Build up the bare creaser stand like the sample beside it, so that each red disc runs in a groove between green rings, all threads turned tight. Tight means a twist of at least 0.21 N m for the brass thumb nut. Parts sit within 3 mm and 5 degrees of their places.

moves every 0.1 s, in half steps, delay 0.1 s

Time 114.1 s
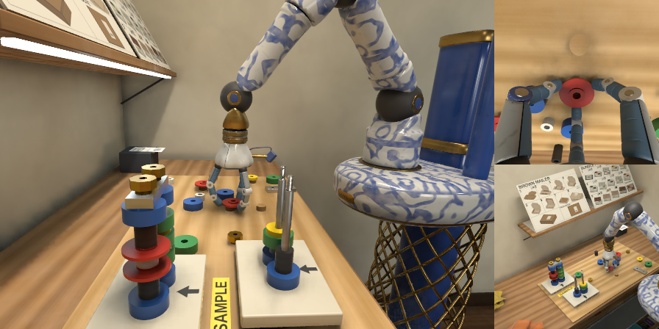C514 R494566418500600500458500409051t500466647i530517647m471516647e548442417

Ri489493496
hold
R500496500
R501480501
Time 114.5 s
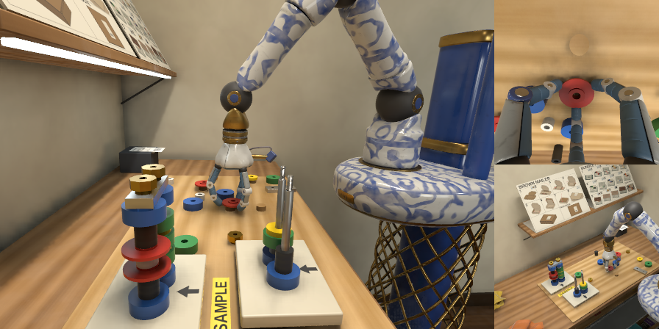C514 R494566418500600500458500409051t500466647i529517646m471516646e548442417

R503460497500502500500
R507438482500506500500
R510424462500512500500
R517422438501514499500
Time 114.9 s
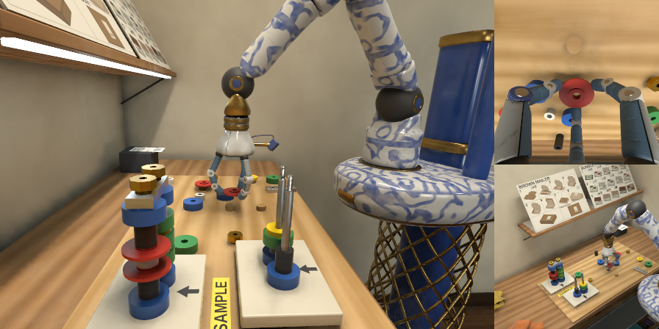C514 R495556415500600500456499410051t500466647i529517646m471516646e552438418

R523430421501516499500
R524440411500518500500
R526442407500520500500
R527442408500518500500
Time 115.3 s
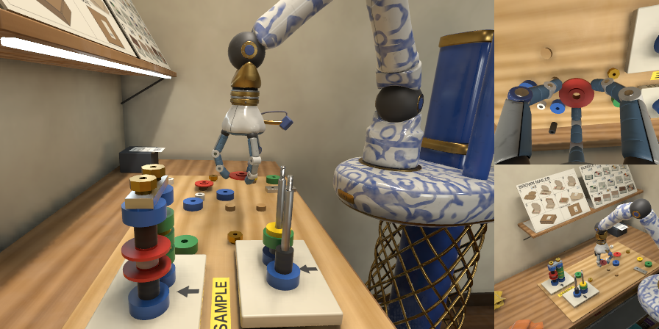C514 R500542398500600500445500417051t500466647i529517646m471516646e564433414

R526444410499518499500
R526442410499518499500m512495496
R526442410499518499500
R526440410500518500500e527504473
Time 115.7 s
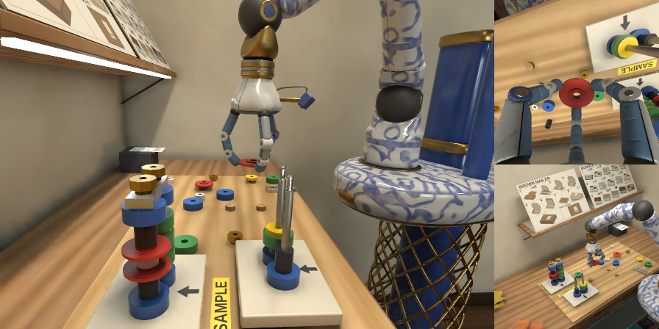C514 R505529379500600500434500425051t500466647i529517646m471516646e571431410

R526442410500518500500e523508469
R527448405499518501500e516512468
R526458404499518499500e510516465
R526474404499518499500e503524458
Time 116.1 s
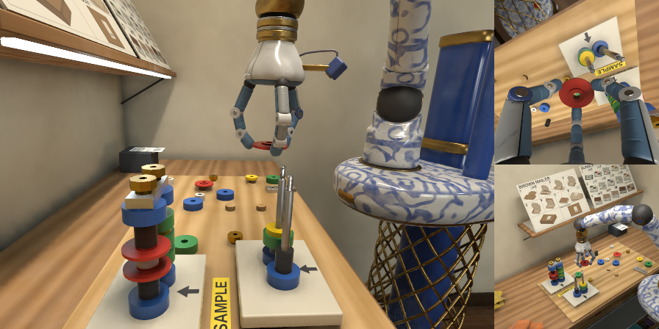C514 R511517359500600501424500435051t500467647i529517646m471517646e576433404

R526494407500516500500e503530455
R521512431499510501500e502528465
R513520456497506500500e500520475
R504518482e499510487
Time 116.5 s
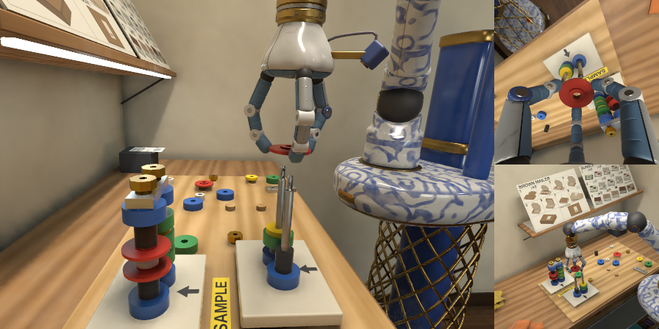C514 R516517342500600501418500442051t500467647i529517646m472517646e576438395

R500512494
hold
hold
hold
R501516501
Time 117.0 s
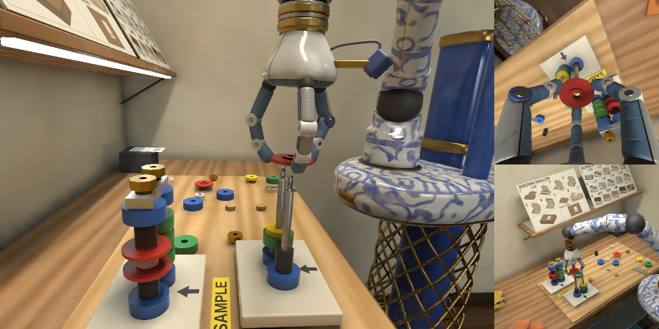C514 R516519341500600500418500443051t500467647i529517646m472517646e576440393

R501530501
R500538500
R500540500
R500546500
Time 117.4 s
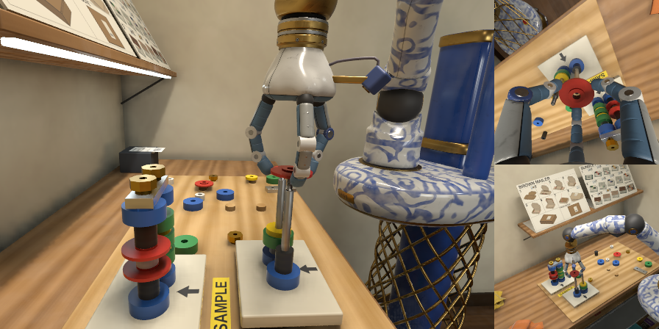C514 R517525341500600500418500443051t500467647i529517646m472517646e576441392

R500554500
R499570501
R500578500
R501568501
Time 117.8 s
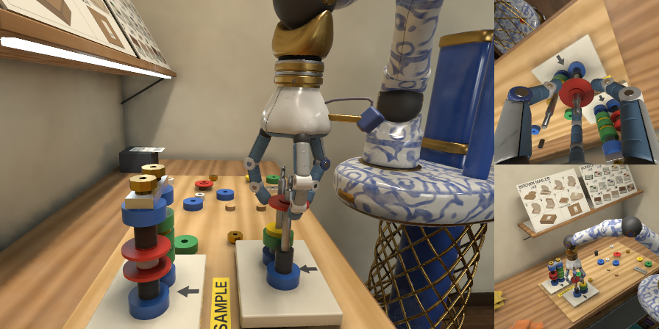C514 R516536341500600500418500443051t500467647i529517646m472517646e574444389

R500542500
R501520501
hold
hold
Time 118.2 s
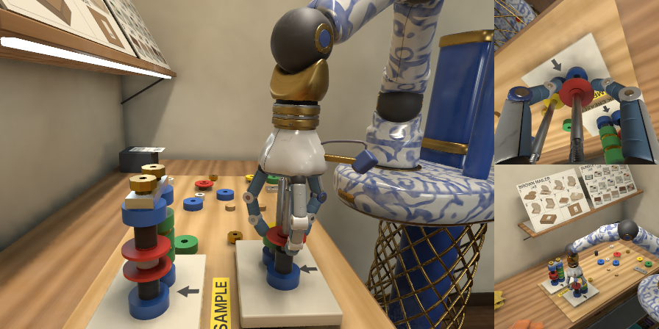C514 R517547341500600500418500443051t500467647i529517646m472517646e572447387

R500498500i489493496m510494496
Rt500507498i492494497m508495498
Rt500502499i497498499m503498499
Rt500499500i501500500m500501500
R500498500t500499500i501501500m499501500
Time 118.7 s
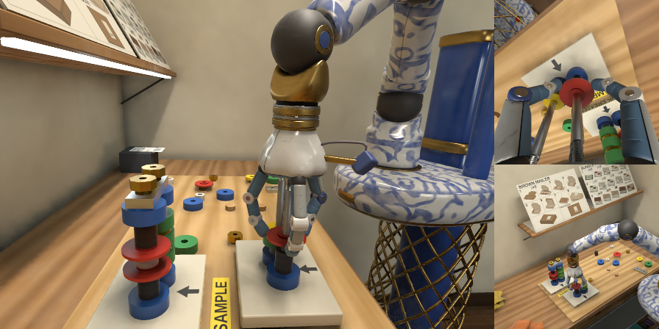C514 R517547341500600500418500443052t500466646i530517646m471517646e572447387

Rt500498500i501501500m499501500
Rt500498500i502501500m498501500
Rt500498500i502501500m498501500
Rt500498500
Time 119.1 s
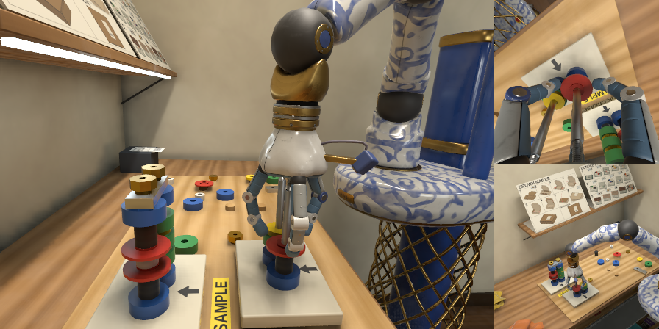C514 R517547341500600500418500443056t500464647i532518647m469518647e572447387

hold
Rm499500500
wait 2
R499480501t500498500i502501500m498501500
R499458501t500503500i497499500m502499500
R501430501t500509500i492496500m508496500
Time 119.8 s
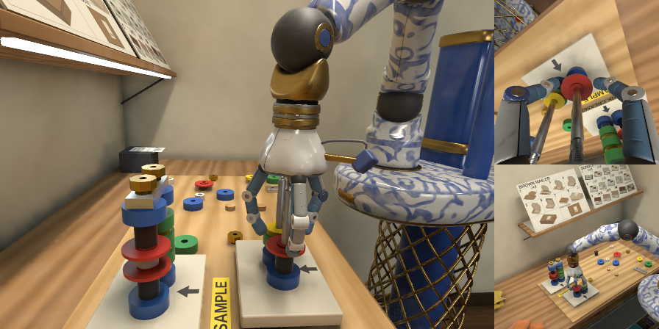C514 R516546341500600500418500443060t500462647i533519647m467519647e573447387

R501410501t500512500i489494500m510494500
R497404506t500502499i498499499m502499499
R489410517t500505499i493496498m507496498e510478521
R473432544t500504500i497498500m503498500
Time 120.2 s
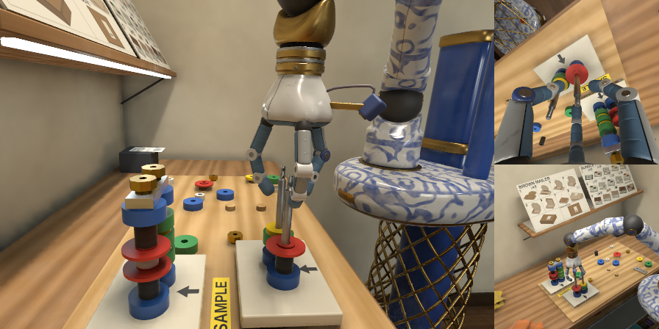C514 R516528341500600499418500443042t500471646i525515647m474515646e575441392

R459458569t500503500i496498500m503498500
R447488586t500505498i494496498m506497498
R446512590t500499500i501500500m499500500
R446526590t500503499i497498499m503498499
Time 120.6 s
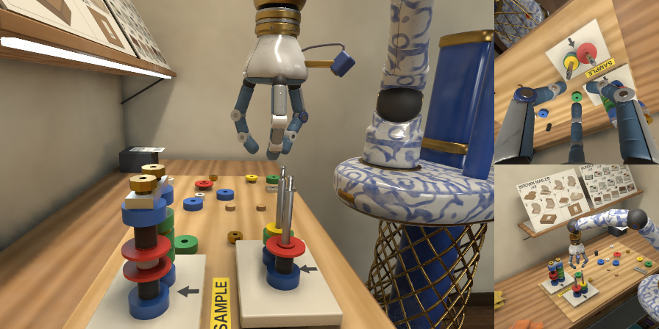C514 R508519354500600499418500443034t500474646i521512646m478513646e573437399

R446532590t500499502i502501502m498501502
R447536589t500500501i499500500m501500500
R447538589t500503499i494497498m505497498
R447536586t500499500i501501500m499501500
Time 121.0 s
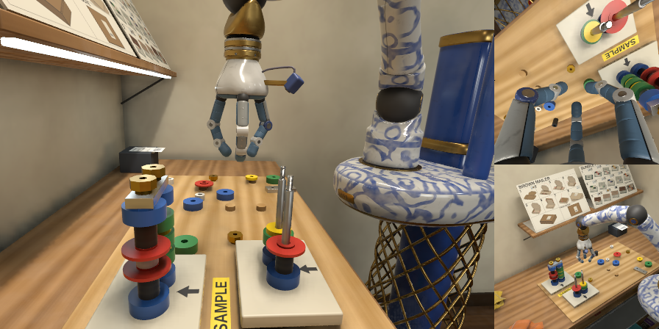C514 R497525373500600499418500443033t500475646i521512646m479512646e567436405

R447534589t500499500m498501501e462514513
R447532589t500498501i504502502
R446532590i502501501
R444530592
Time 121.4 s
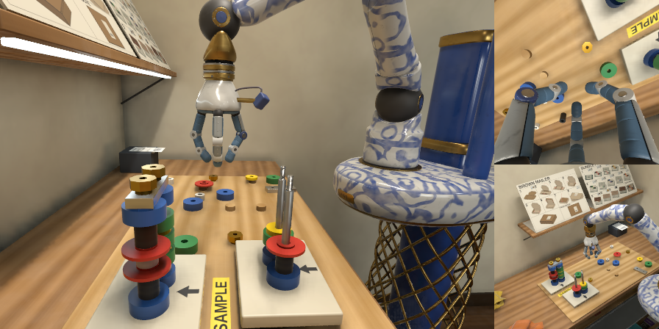C514 R485533392500600499418500443033t500475646i521512646m479512646e558439408

R444528589
R443526590
R446526590
R446524590501500501500
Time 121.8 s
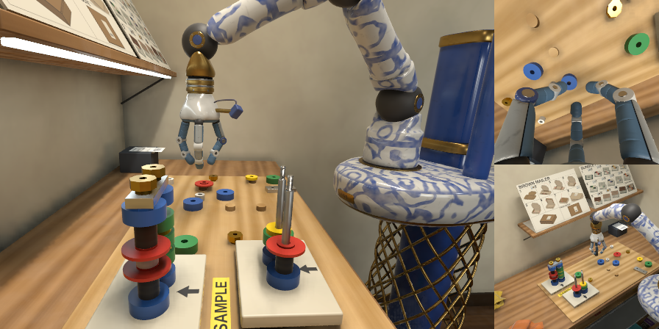C514 R473539411500600499418500443034t500475646i522513646m478512646e547444414

R444522592
R443522593
R444522592e449548539
R444522589
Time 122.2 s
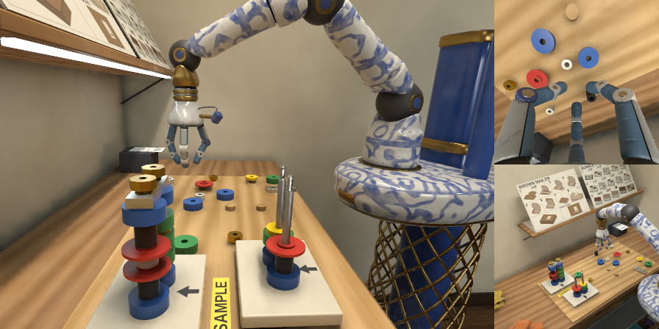C514 R461544431500600500418500443034t500475646i522513646m478513646e536451423

R444522589
R446522590501500507500
R450522583500500511500
R457522571499500516500
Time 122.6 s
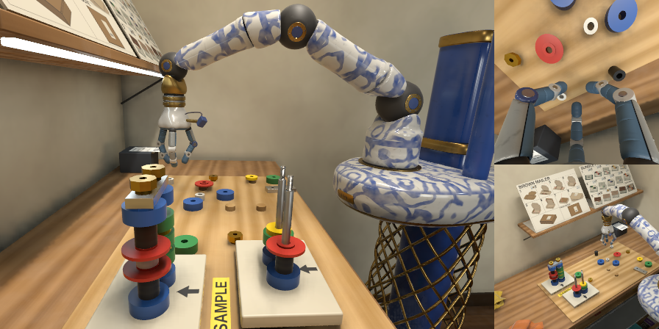C514 R449549450499600500418499443034t500475646i522513646m478513646e526463434

R467522555500500514500
R476524538
R484526524500500506500
R493522513
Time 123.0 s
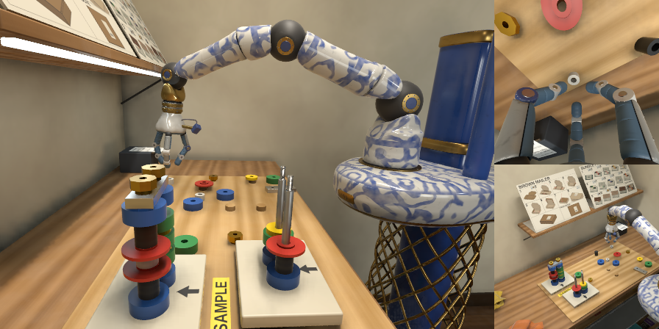C514 R442554462491600499418493443034t500475646i522513646m478513646e523469442

R497512503500500500500
R499504499
hold
hold
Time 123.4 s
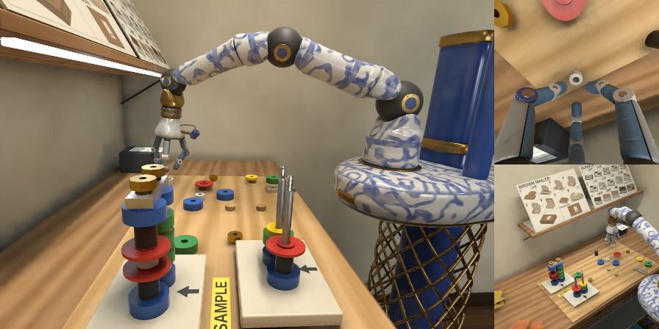C514 R440557464491600499418492443034t500475646i522513646m478513646e521472443

hold
hold
hold
R504508499500500494500
R506520497501500490500
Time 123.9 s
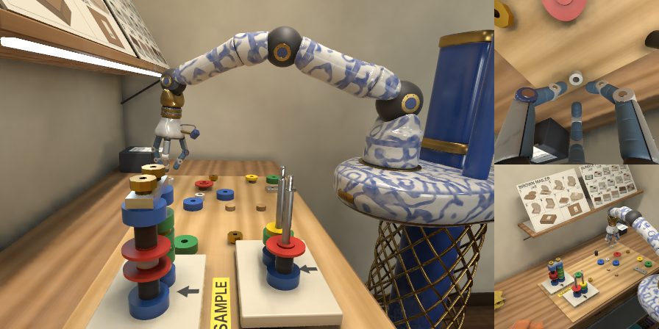C514 R441557464491600499418492443034t500475646i522513646m478513646e522471443

R506534497501500487500
R504542499500500489500t500502500i498499500m502499500
R503538500500502492500t500503499i497498499m503498499
R500528500t500508497i490494496m509495496
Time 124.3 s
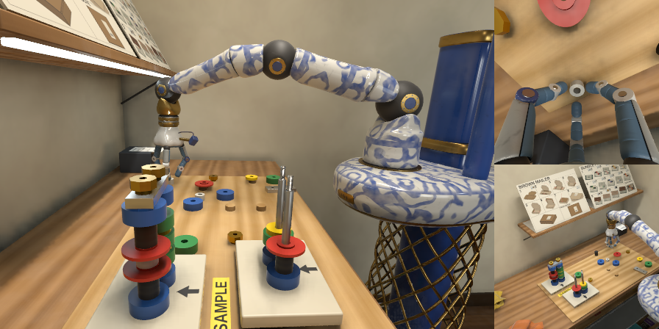C514 R442565463499600500418499443033t500476646i521512646m479512646e519479445

R500514500500500500500t500501500i498499500m501499500
Rt500505499i494496498m506496498
Rt500504499i494497498m506497498
Rt500506497i492496496m508496496
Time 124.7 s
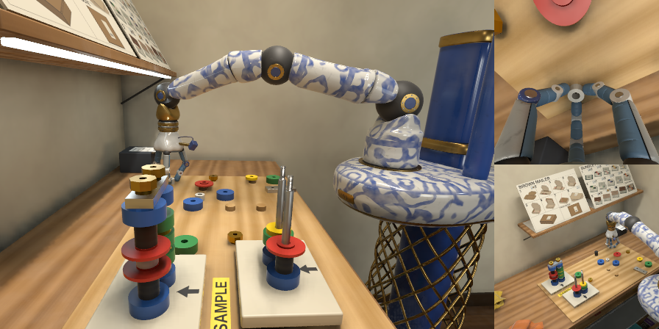C514 R442567463500600500418500443022t500480645i516509645m483509645e518482445

Rt500511495i487493492m513493493
Rt500512494i485492491m515492492
hold
Rt500511495
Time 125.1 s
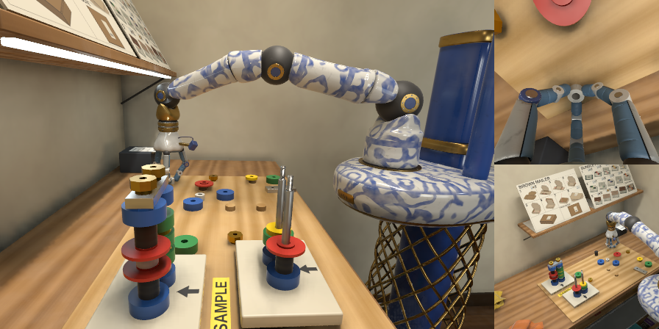C514 R442567463500600500418500443020t500481645i515509644m484509644e518482445

Ri486492492m514492492
hold
R500496500
R500480500
R501464496
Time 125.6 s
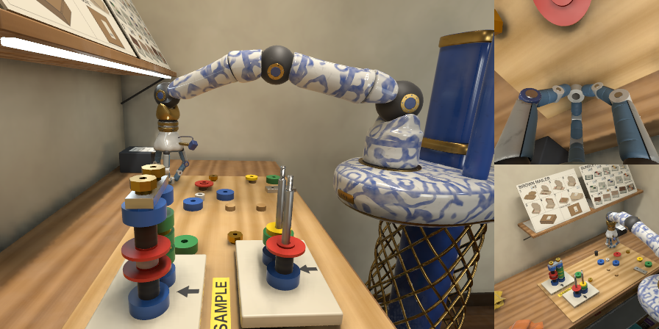C514 R442567463500600500418500443020t500481644i515509644m484509644e518482445

R511460480500500503500
R524464462
R537466438500500500500e529434444
R548466418500500497500e536434434
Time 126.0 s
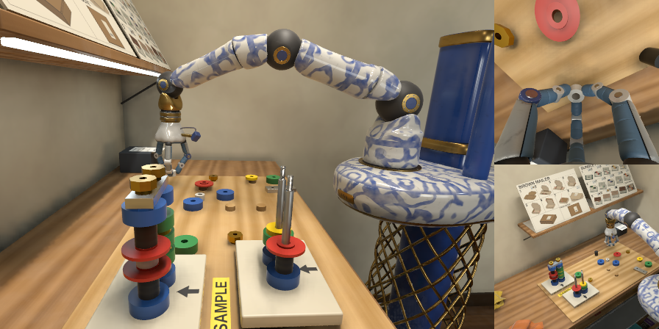C514 R445559458499600500418499443020t500481644i515509644m484509644e521473441

R554466410e541434434
R557466410
R554466410
R556464408
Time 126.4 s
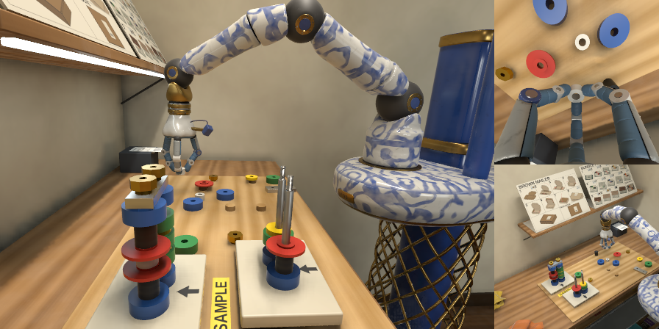C514 R457552439499600500418499443020t500481644i515509644m484509644e530459427

R556464408
R554464410
R554462410
R554462410
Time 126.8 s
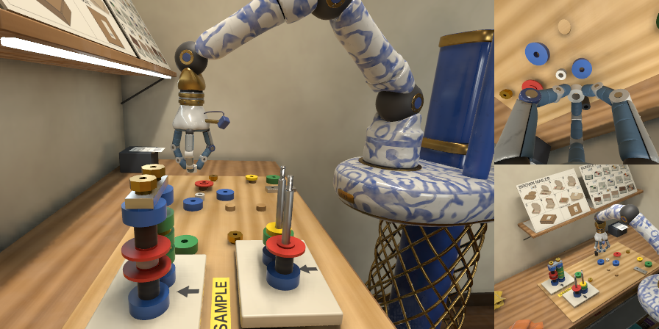C514 R469544419499600500418500443020t500481644i515509644m484509644e541448418

R554462410e554472463
R553460408
R553458411
R553458414
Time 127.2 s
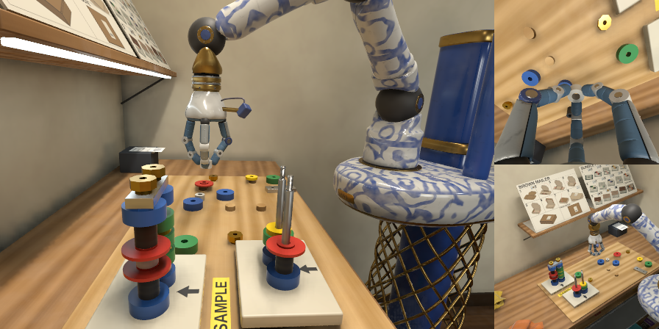C514 R480536400500600500418500443020t500481644i515509644m484509644e553441410

R553456414
R551454413
R553452411
R551454413
